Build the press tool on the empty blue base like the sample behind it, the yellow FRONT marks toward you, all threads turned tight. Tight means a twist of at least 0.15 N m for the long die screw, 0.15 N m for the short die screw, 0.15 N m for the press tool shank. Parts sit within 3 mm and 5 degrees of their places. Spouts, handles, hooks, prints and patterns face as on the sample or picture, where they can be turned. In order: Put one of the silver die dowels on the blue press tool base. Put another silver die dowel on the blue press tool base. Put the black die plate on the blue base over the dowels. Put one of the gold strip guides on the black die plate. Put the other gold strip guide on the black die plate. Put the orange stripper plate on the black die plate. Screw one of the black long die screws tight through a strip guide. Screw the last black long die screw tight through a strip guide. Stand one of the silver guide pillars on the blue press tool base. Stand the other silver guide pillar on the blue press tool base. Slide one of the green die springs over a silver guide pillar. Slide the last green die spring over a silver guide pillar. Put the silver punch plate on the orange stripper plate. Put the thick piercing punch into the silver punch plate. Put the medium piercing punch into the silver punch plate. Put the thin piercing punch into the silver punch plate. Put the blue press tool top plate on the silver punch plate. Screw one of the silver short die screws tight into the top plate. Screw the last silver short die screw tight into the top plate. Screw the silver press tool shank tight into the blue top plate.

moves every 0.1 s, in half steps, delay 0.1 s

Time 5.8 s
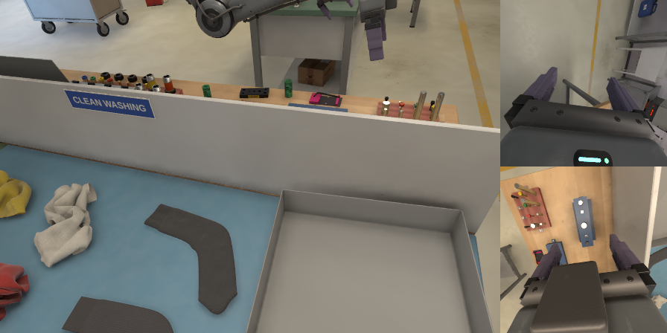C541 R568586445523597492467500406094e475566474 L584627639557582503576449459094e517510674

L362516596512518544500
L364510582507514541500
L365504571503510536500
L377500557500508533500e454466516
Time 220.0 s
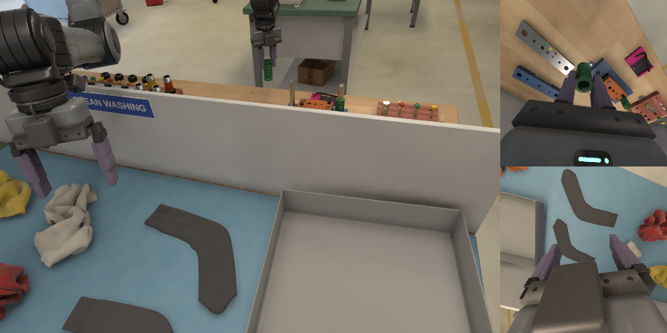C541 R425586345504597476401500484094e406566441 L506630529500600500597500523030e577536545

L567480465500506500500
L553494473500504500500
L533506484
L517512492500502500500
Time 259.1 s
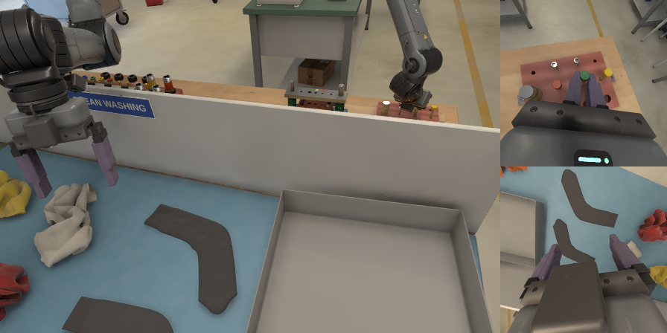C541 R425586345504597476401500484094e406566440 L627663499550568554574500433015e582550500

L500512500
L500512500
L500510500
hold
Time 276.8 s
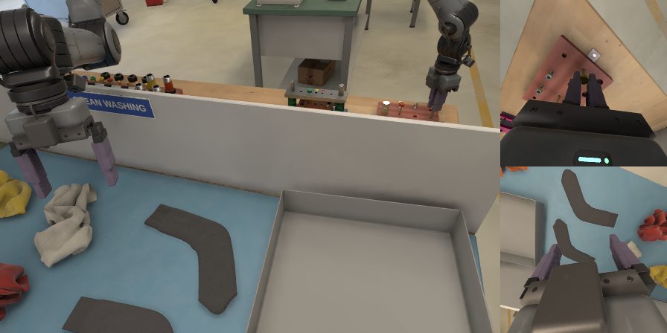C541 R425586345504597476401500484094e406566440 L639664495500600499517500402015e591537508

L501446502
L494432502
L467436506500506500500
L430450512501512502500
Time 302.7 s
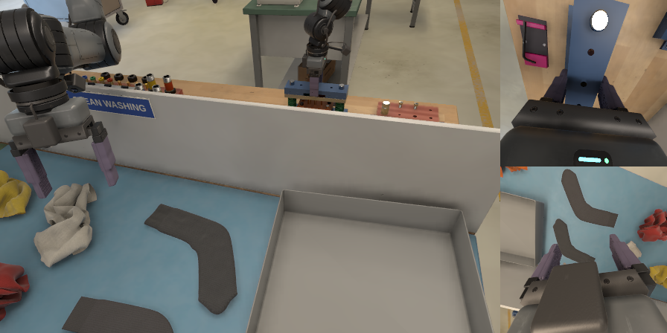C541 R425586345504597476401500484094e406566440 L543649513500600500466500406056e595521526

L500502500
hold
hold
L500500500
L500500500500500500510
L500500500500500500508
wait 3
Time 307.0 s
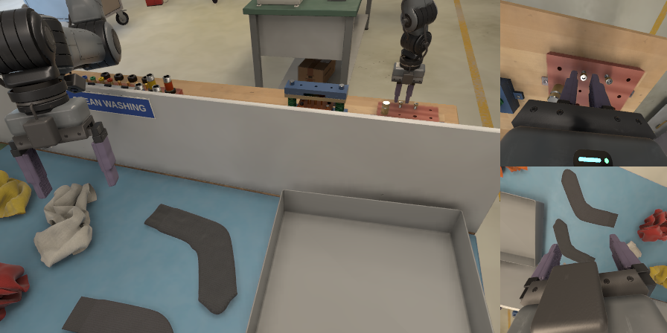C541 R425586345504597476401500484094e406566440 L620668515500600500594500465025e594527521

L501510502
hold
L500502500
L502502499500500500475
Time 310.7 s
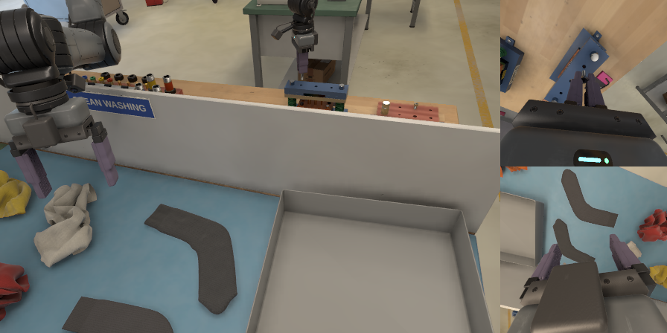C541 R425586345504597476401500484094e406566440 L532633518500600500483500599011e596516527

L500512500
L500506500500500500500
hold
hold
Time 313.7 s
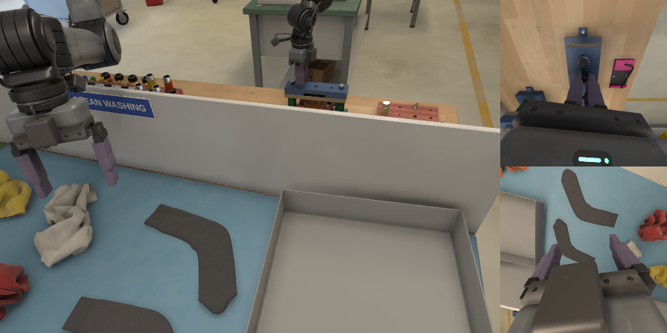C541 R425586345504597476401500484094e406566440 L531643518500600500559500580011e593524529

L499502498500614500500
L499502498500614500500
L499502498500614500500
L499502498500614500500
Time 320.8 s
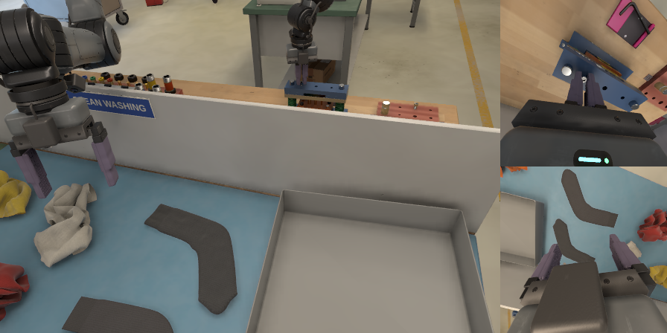C541 R425586345504597476401500484094e406566441 L531643518500600500600500491011e594524525

L500500500500610500500
L500500500500610500500
L500500500500608500500
L500500500500608500500
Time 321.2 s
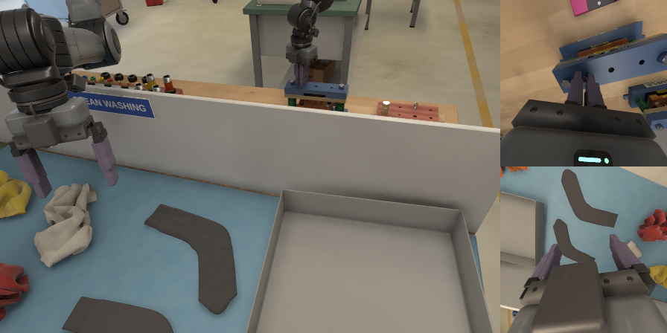C541 R425586345504597476401500484094e406566441 L531643518500600500561500421011e594524524

L500500500500608500500
L502500499500608500500
L502500499500608500500
L502500499500608500500e502504483
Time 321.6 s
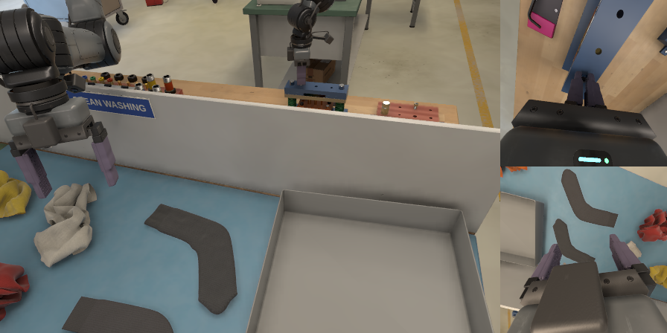C541 R425586345504597476401500484094e406566441 L531643518500600500483500401011e595524522

L502500499500608500500
L502500499500608500500
L502500499500610500500
L502500499500608500500
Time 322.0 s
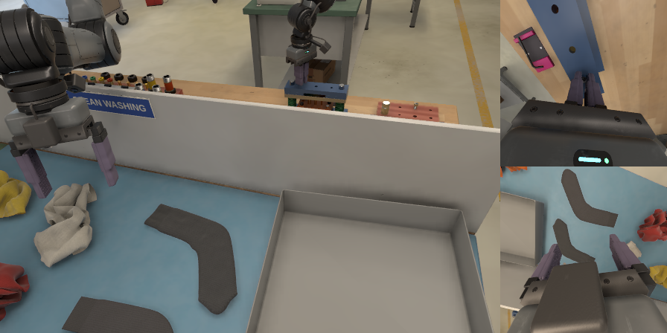C541 R425586345504597476401500484094e406566440 L531643518500600500416500446011e595525519

L502500499500608500500
L502500499500608500500
L502500499500608500500
L502500499500610500500
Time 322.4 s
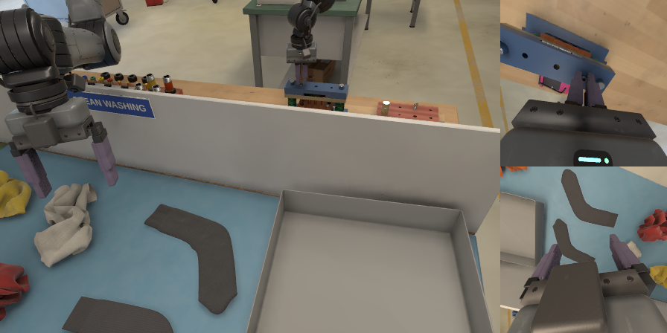C541 R425586345504597476401500484094e406566440 L531643518500600500403500525011e595525518

L499500498500604500510
L499500498500580500506
L500500500500550500500
L500500500500524500500
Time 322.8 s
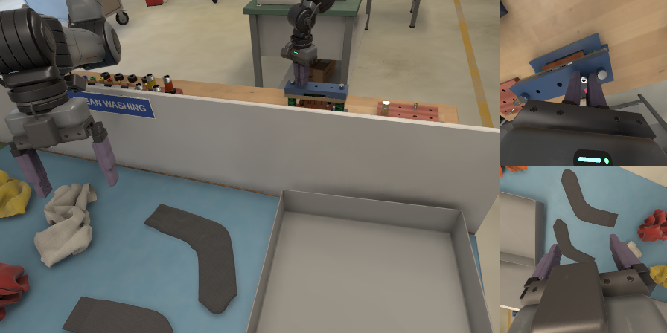C541 R425586345504597476401500484094e406566440 L531643518500600500440500580021e596526516

hold
hold
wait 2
L500500500500484500500
L500500500500462500500
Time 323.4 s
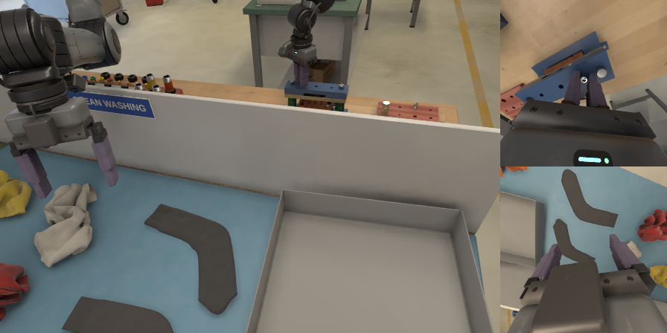C541 R425586345504597476401500484094e406566440 L531643518500600500445500584017e596526516

L500500500500428500500
L500500500500398500500
L498500501500386500500
L500500500500382500500
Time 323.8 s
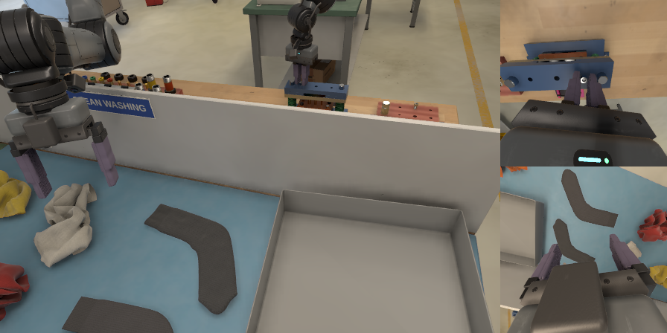C541 R425586345504597476401500484094e406566440 L531643518500600500411500546017e595525517

L500500500500382500500
L500500500500382500500e500500503
L500500500500382500500
L502500499499382498500
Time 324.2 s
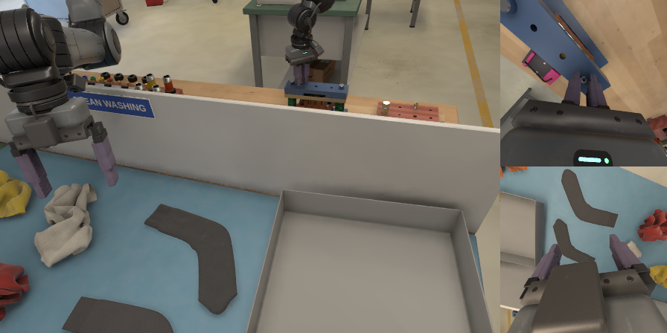C541 R425586345504597476401500484094e406566440 L531643518500600500409500459017e595525519

L500500500500382500500
L500500500500382500500
L502500499500382500500
L500500500500382500500
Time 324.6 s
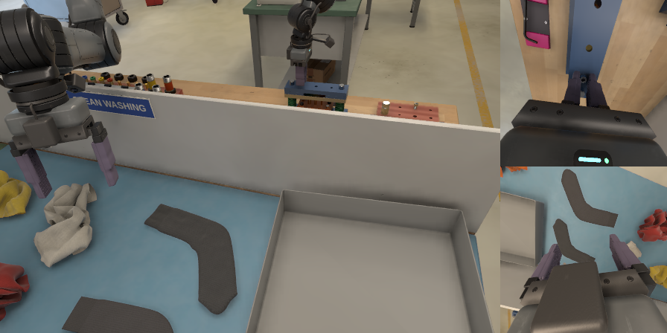C541 R425586345504597476401500484094e406566440 L531643518500600500475500403017e595525521

L498500501500382500500
L498500501500382500500
L500500500500382500500
L500500500500382500500
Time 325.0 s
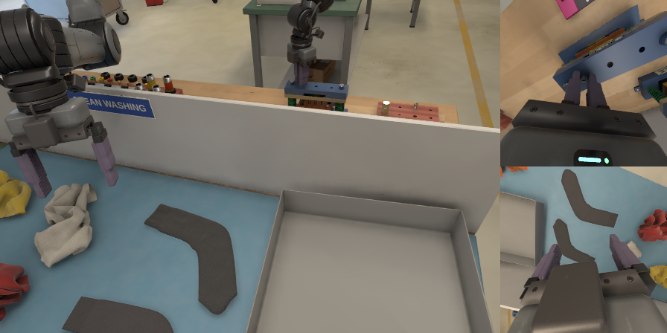C541 R425586345504597476401500484094e406566440 L531643518500600500561500420017e594524524

L500500500500382500500
L500500500500382500500e500498503
L500500500500382500500
L500500500500382500500
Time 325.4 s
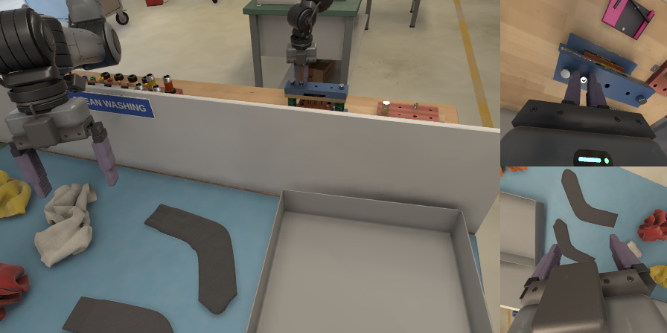C541 R425586345504597476401500484094e406566440 L531643518500600500600500498017e594524525

L500500503500382500500
L500500500500388500484
L502500499500416500500
L500500500500448500500
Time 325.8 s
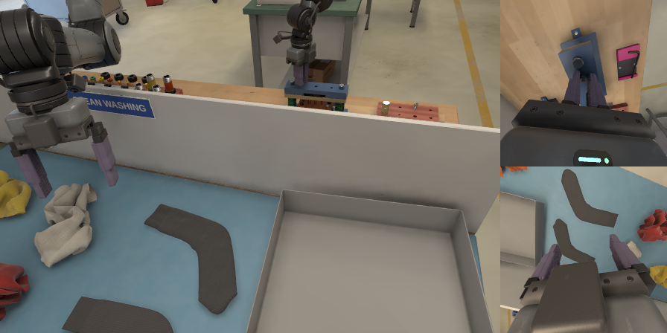C541 R425586345504597476401500484094e406566441 L531643518500600500565500576017e593524528

L500500500500476500500
hold
hold
hold
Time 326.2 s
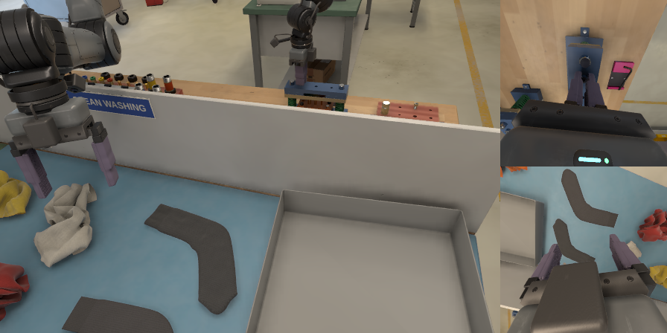C541 R425586345504597476401500484094e406566441 L531643518500600500545500589011e593524528

hold
hold
L500500500500516500500
L500500500500538500500
L500500500500572500500
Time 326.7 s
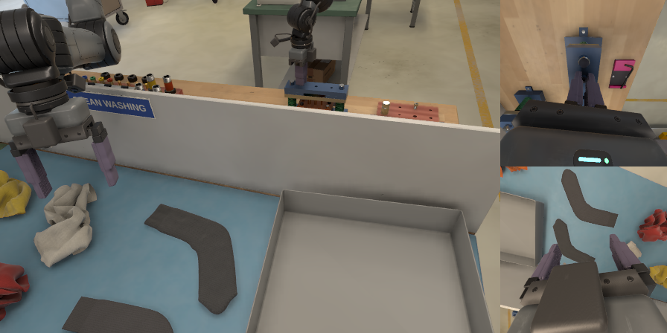C541 R425586345504597476401500484094e406566441 L531643518500600500553500585011e593524528

L500500500500602500500
L500500500500614500500
L500500500500616500500
L500500500501618502500
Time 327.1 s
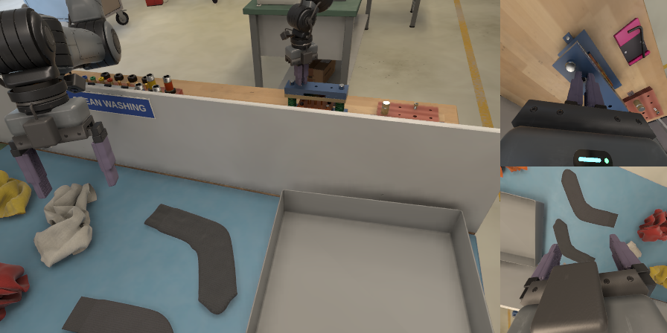C541 R425586345504597476401500484094e406566441 L531643518500600500597500525011e593524527

L500500500501618502500
L500500500500618500500
L499500498500618500500e503504485
L499500498500618500500
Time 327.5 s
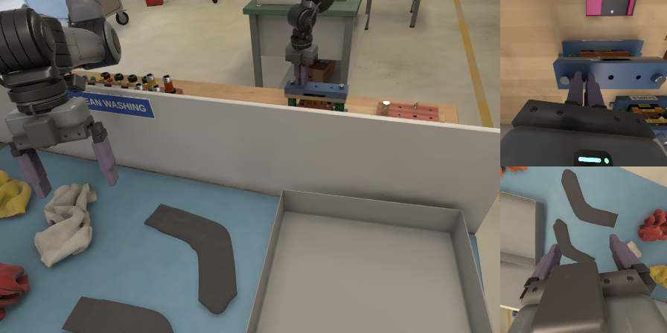C541 R425586345504597476401500484094e406566441 L531643518500600500580500439011e594524525

L499500498500618500500
L499500498500618500500
L500500500500616500500
L500500500500616500500
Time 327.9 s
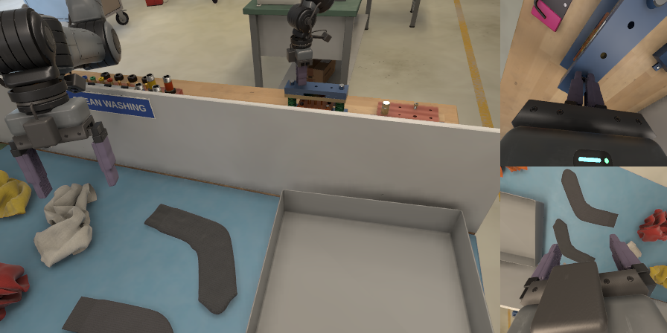C541 R425586345504597476401500484094e406566440 L531644518500600500502500400011e595525522

L500500500500618500500
L500500500500618500500
L500500500501618502500
L500500500501618502500
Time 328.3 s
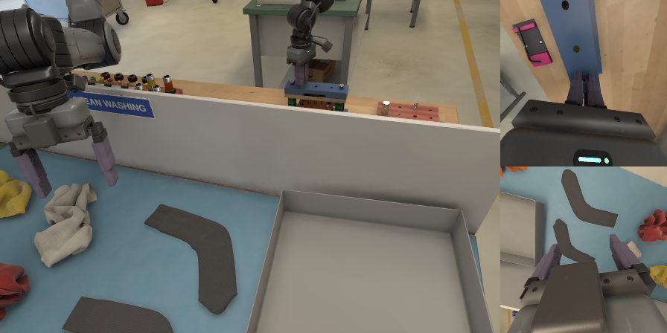C541 R425586345504597476401500484094e406566440 L531644518500600500424500435011e595525520

L500500500500618500500
L500500500500618500500
L500500500500618500500e502504483
L500500500500618500500
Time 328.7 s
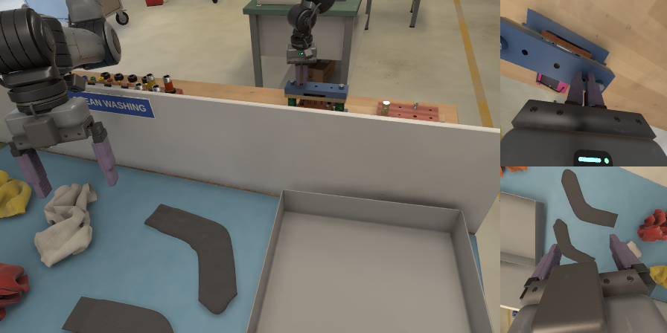C541 R425586345504597476401500484094e406566440 L531644518500600500402500519011e595525518

L500500500500612500510
L500500500500584500506
L500500500500552500500
L500500500500526500500
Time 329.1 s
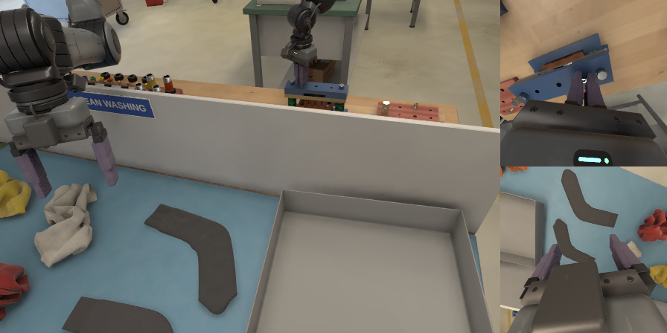C541 R425586345504597476401500484094e406566440 L531644518500600500439500579011e596526516

hold
hold
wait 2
L500500500500484500500
L500500500500462500500
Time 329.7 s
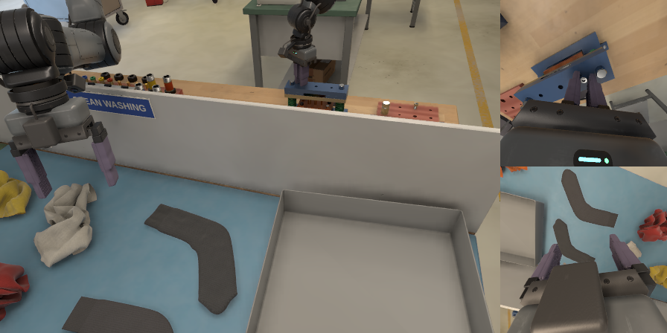C541 R425586345504597476401500484094e406566440 L531644518500600500445500583017e596526515

L500500500500428500500
L500500500500398500500
L500500500500384500500
L500500500500382500500
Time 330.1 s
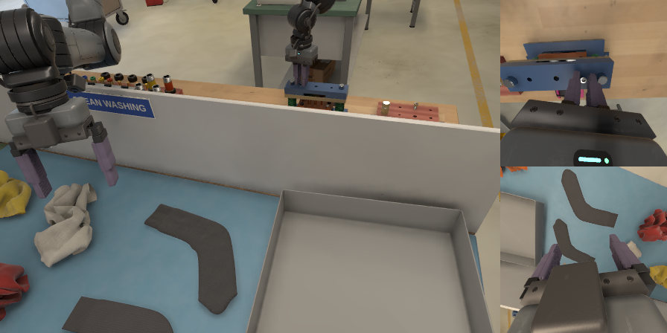C541 R425586345504597476401500484094e406566440 L531644518500600500411500545017e595526517

L500500500500382500500
L500500500500382500500
L500500500500382500500
L500500500500382500500
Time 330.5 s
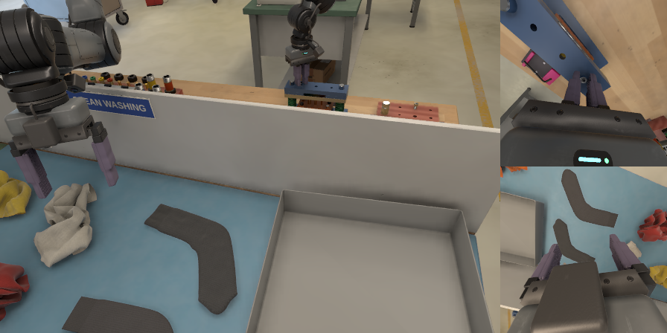C541 R425586345504597476401500484094e406566440 L531644518500600500409500458017e595525519

L502500499500382500500
L500500500500382500500
L500500500500382500500e500500503
L500500500500382500500
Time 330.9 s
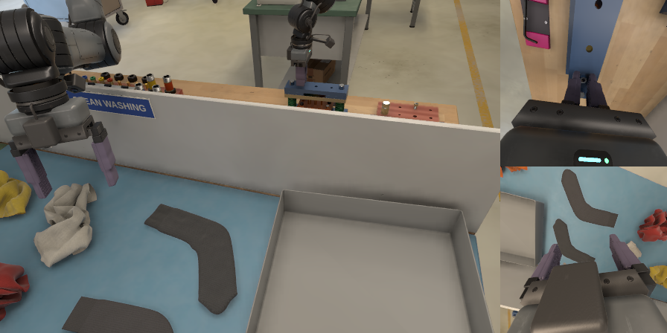C541 R425586345504597476401500484094e406566440 L531644518499600500476500403017e595525522

L502500499502382499500
L500498503502382499500
L500500500500382500500
L499500498500382500500
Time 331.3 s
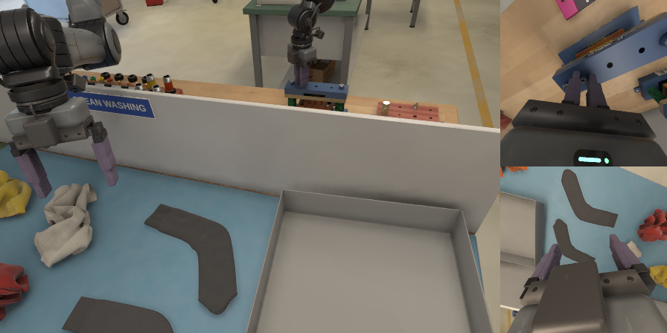C541 R425586345504597476401500484094e406566440 L531644518500600500561500421017e594525523

L500500500500382500500
L500500500500382500500
L500500500500382500500
L500500500500382500500
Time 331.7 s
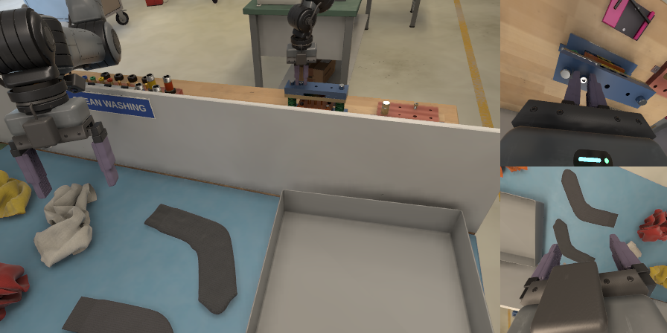C541 R425586345504597476401500484094e406566440 L531644518500600500600500498017e594524526

L500500500500382500500
L500500500500388500484
L500500500500416500500
L500500500500448500500e500500497
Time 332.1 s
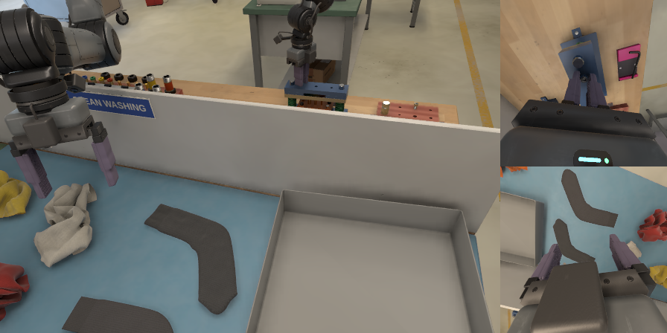C541 R425586345504597476401500484094e406566440 L531644518500600500565500576017e593524528

L500500500500476500500
hold
hold
L500500500500500500500
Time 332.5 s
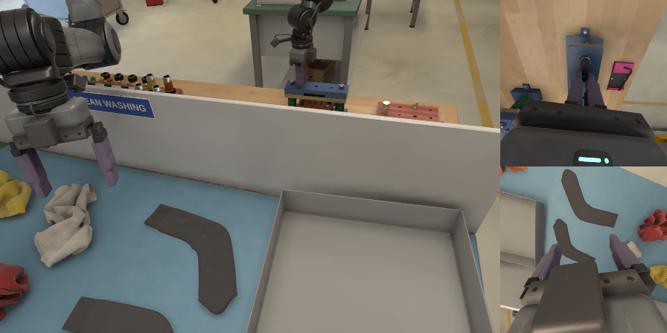C541 R425586345504597476401500484094e406566440 L531644518500600500545500590011e593524528

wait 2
L500500500500516500500
L500500500500538500500
L500500500500568500500
L500500500500594500500
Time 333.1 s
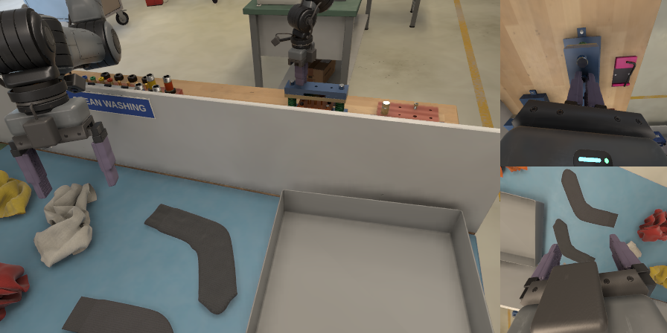C541 R425586345504597476401500484094e406566440 L531644518500600500562500579011e593524528

L500500500500606500500
L500500500500608500500
L500500500500608500500
L500500500500608500500
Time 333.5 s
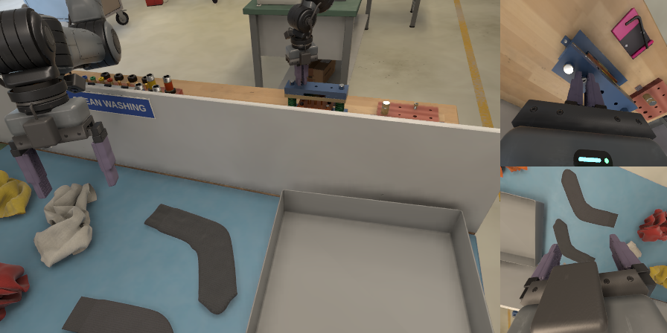C541 R425586345504597476401500484094e406566440 L531644518500600500599500511011e594524526

L500500500500608500500
L500500500500608500500
L499500498500608500500
L499500498500608500500
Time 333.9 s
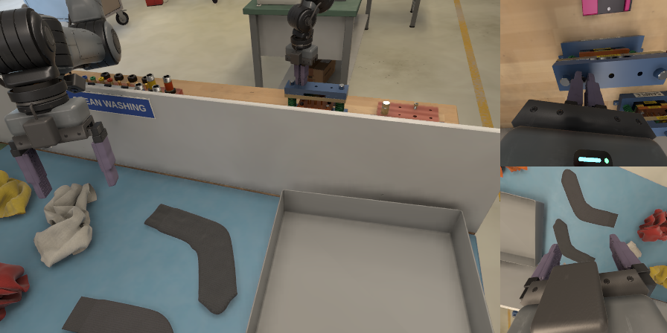C541 R425586345504597476401500484094e406566440 L531644518500600500575500434011e594525524

L500500500500608500500
L500500500500608500500
L500500500500608500500
L500500500500608500500
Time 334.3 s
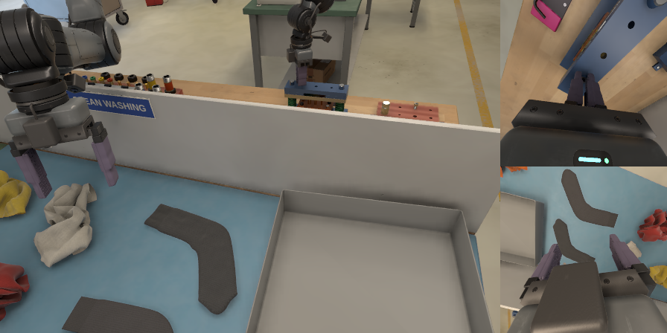C541 R425586345504597476401500484094e406566440 L531644518500600500503500400011e594525522

L500500500500608500500e505502483
L500500500500608500500
L500500500500608500500
L500500500500608500500
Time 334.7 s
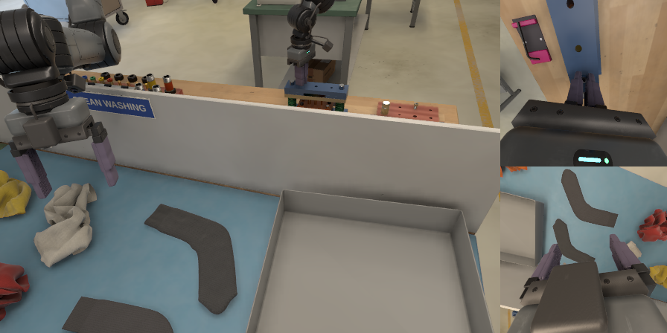C541 R425586345504597476401500484094e406566440 L531644518500600500429500430011e595526520

L500500500500608500500
L500500500500608500500
L500500500500608500500
L500500500500608500500
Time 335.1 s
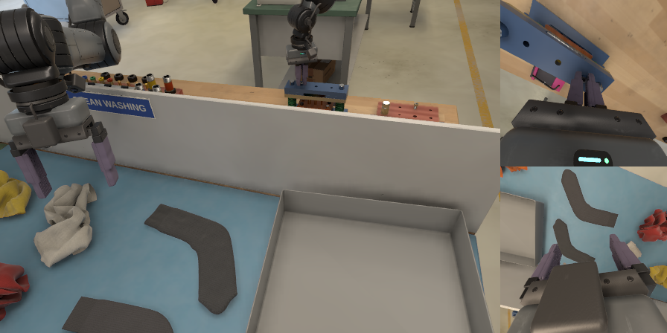C541 R425586345504597476401500484094e406566440 L531644518500600500400500505011e595526518

L500500500500610500500
L500500500502604499510
L500500500502578499506
L500500500500550500500
